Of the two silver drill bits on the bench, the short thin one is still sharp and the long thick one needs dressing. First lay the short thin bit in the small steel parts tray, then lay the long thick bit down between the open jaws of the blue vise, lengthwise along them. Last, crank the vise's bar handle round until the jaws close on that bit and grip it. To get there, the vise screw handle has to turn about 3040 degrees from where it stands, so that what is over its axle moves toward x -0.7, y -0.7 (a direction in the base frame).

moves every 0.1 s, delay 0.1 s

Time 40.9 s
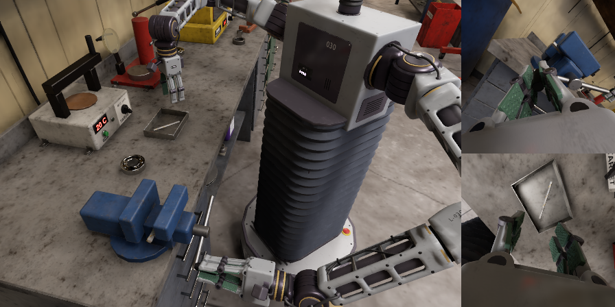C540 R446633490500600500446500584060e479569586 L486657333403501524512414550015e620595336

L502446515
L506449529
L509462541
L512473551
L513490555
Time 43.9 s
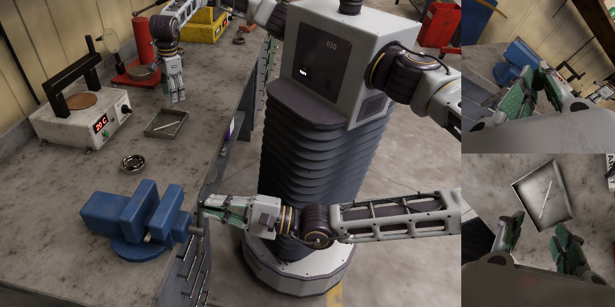C540 R447633490500600500446500584060e479569586 L490633360403499522512414550014e636588338

L508546537e477510496
L504551522e473513496
L501557507
L497556491
L493551476
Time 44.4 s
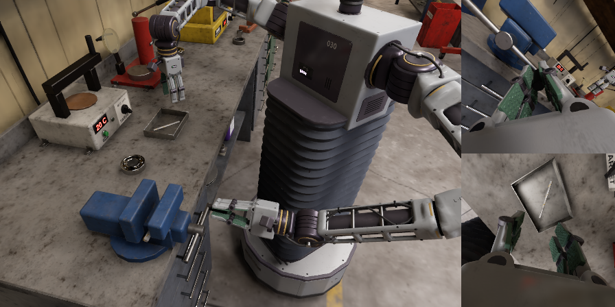C540 R447633490500600500446500584060e479569585 L492655372403498524514414550015e627595336

L490541464
L487527454e475505500
L485515447e477499500
L485497447e482493499
L486483448e492492499
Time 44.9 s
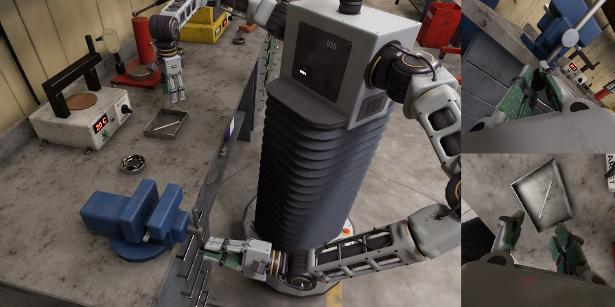C540 R446633490500600500446500584060e479569585 L487671351403500524513414549014e615600336

L489471459e503494499
L491463466e505490498
L495467481
L496470489
L497476494
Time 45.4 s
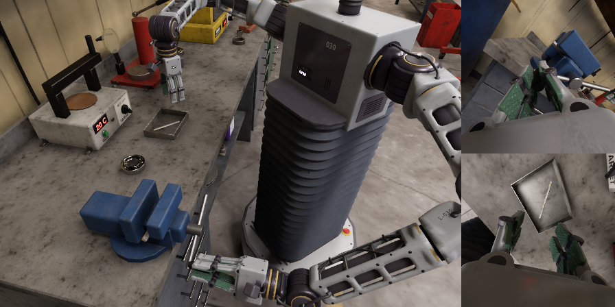C540 R446633490500600500446500584060e479569586 L483659335403501524512414550015e615595335

hold
L500496500
hold
hold
L500488500
L500477500
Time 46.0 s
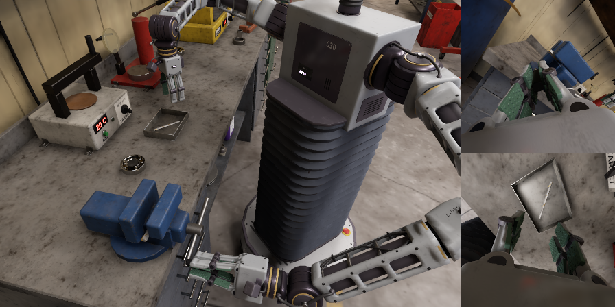C540 R447633490500600500446500584060e479569586 L482655334403501524511413549014e617593335

L501463506
L503455515e517485500
L506452529
L509461540
L512474550
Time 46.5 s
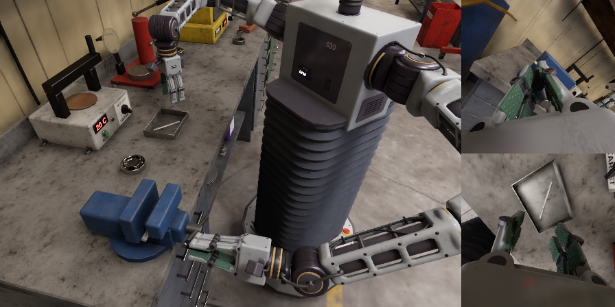C540 R447633490500600500446500584060e479569586 L483638338403501523511414550014e627587336

L513488555
L513505555
L513520554
L510534544e486511498
L508546537e479512497
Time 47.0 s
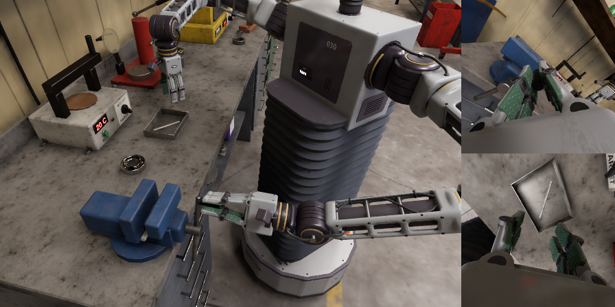C540 R447633490500600500446500584060e479569586 L489634363403499522513414550015e634590337

L504552519e473517498
L501560507e472518498
L496554489e471516499
L493551475
L489539462
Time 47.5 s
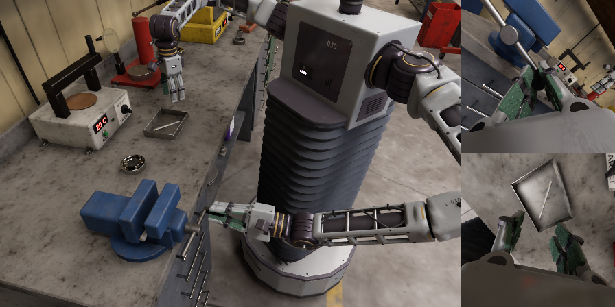C540 R447633490500600500446500584060e479569585 L490659371403499524513414549014e622598336

L487527453
L486511448
L486496447e484493499
L486480448e488486498
L488466457e497483498
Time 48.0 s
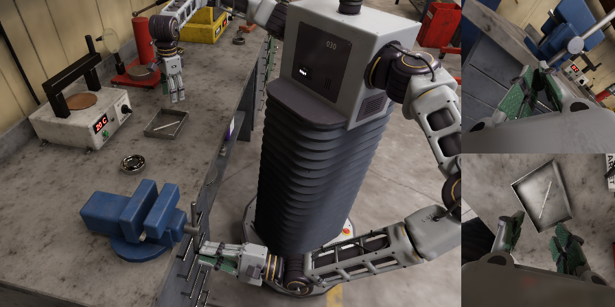C540 R446633490500600500446500584060e479569585 L484671348403500525512414549014e612600336

L490453467e505480497
L494447481e511478497
L498441496e519479498
L502443512e522480499
L506448528
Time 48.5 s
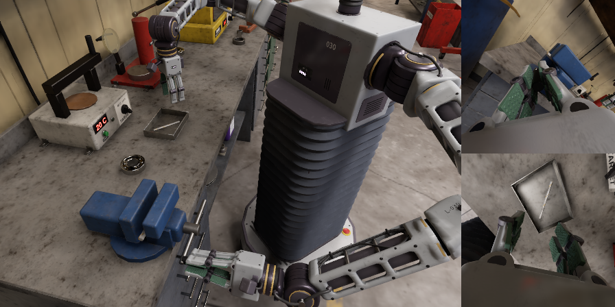C540 R446633490500600500446500584060e479569586 L480650334403502523511414550015e618590335

L509459540
L511472550
L513486556
L513504555
L513518555e496510500
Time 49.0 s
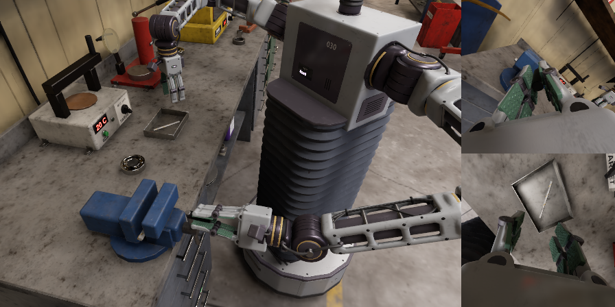C540 R447633490500600500446500584060e479569586 L484631352402500522511414550015e631587336

L510533545e488510498
L508546538e478515498
L504552521e475517498
L501558508e471518499
L496555490e471517500
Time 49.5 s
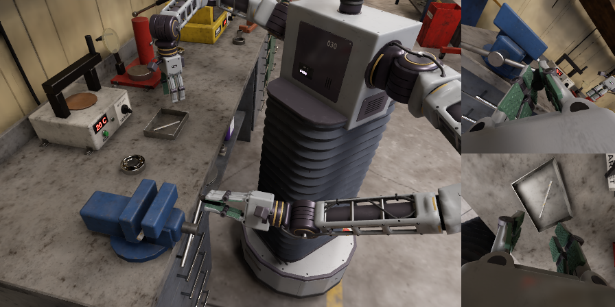C540 R447633490500600500446500584060e479569585 L489648373403499523513414549014e626593336

L493551476e471515501
L490540463e474513502
L487528454e476508502
L486512448e480500501
L486497447e485496500
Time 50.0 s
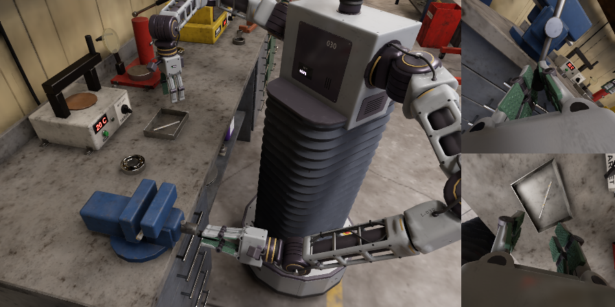C540 R446633490500600500446500584060e479569585 L485670360403499525513414549014e613600336

L485481448e494493499
L487468456e501491498
L490454466e507484497
L494447480e511479497
L497442495e518478498
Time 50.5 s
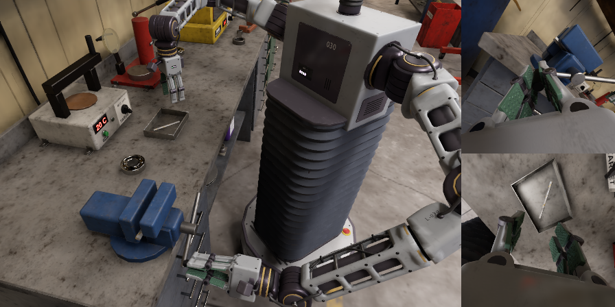C540 R446633490500600500446500584060e479569586 L479661337403501524511414549015e612595336

L502443510e522481499
L505449525e524487500
L508457536e522492501
L509472542e518497501
L511481547
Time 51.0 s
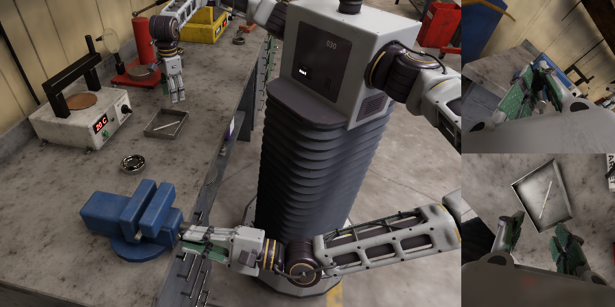C540 R447633490500600500446500584060e479569586 L480636341403501522511414550015e625587335

L510494542
L509502540
L508508534
L507511528
L506514525
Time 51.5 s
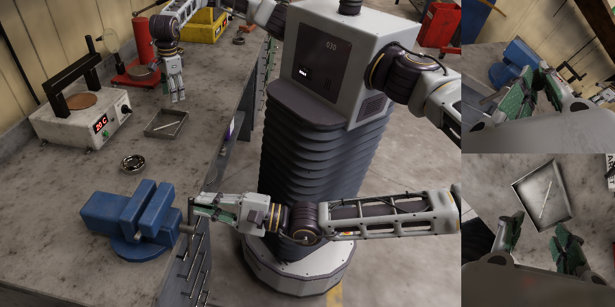C540 R447633490500600500446500584060e479569586 L484632360403499523512414549014e631589336

L506517524
L505519521
L503517515
L503519513
L503522512
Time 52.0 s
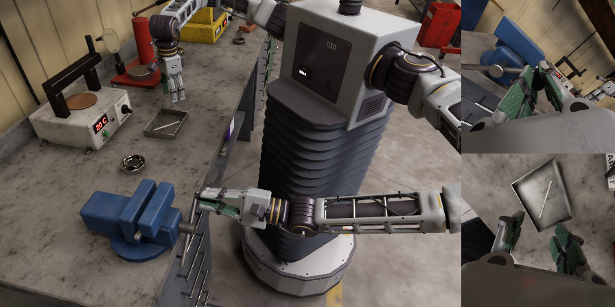C540 R447633490500600500446500584060e479569586 L486640370403499523513414549014e629592336

L502525511e487506499
L502527509e485505499
L500521504
L500523502
L499523499
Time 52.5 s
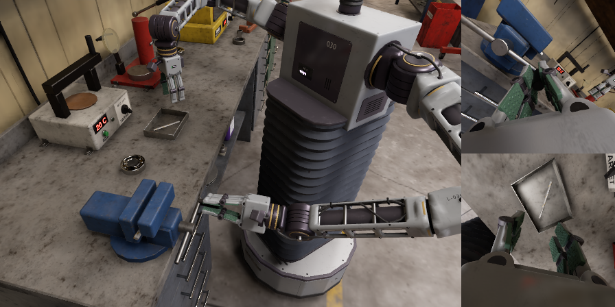C540 R447633490500600500446500584060e479569585 L487650373403499524513414549014e624595336

L499523497
L499518497
hold
hold
hold
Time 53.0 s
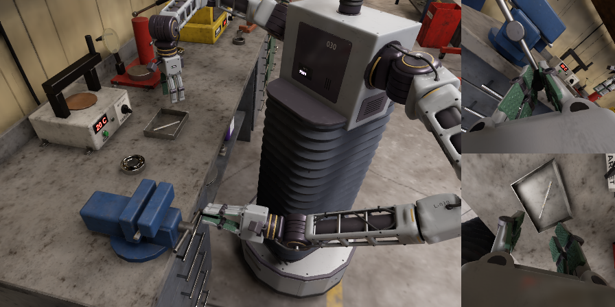C540 R446633490500600500446500584060e479569585 L486658372403499524513413549014e620598336

hold
L500500501500500499518
hold
hold
hold
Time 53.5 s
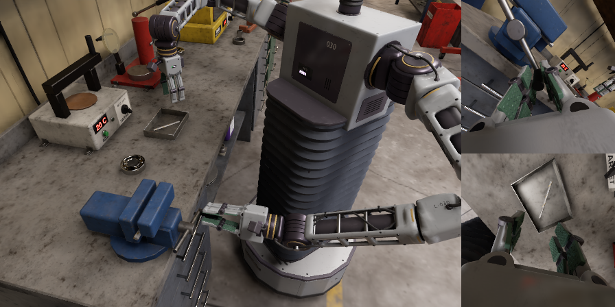C540 R447633490500600500446500584060e479569586 L486659372403500524512413548027e620598336

L507499499499500500538
L517499496
L527499493500500501540
L534498492500500501532
L535498492
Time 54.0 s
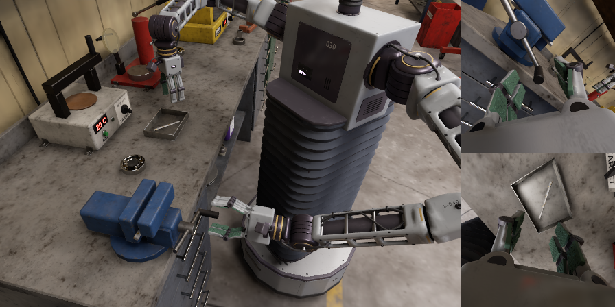C540 R446633490500600500446500584060e479569586 L492659371403500524512413549078e625597336

L531499492
L525499494
L518498496
L512498498
hold
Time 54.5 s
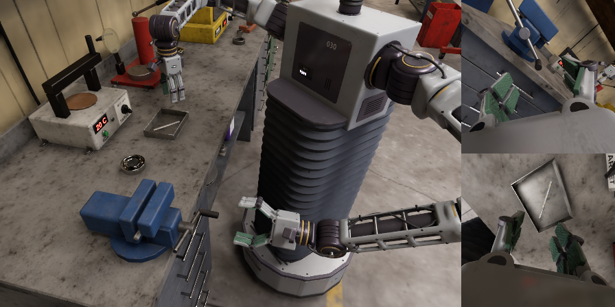C540 R447633490500600500446500584060e479569586 L507659367403500524512414549090e639594339

hold
hold
hold
hold
hold
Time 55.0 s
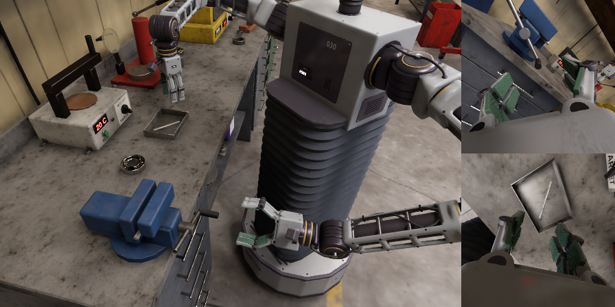C540 R446633490500600500446500584060e479569585 L508659367403500524512413549090e640594339

hold
hold
hold
hold
hold
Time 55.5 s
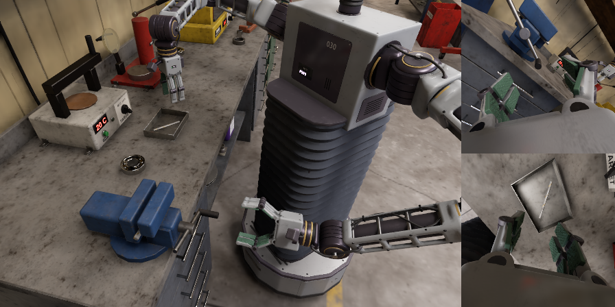C540 R447633490500600500446500584060e479569586 L508659367403500524512413549090e640594339

done
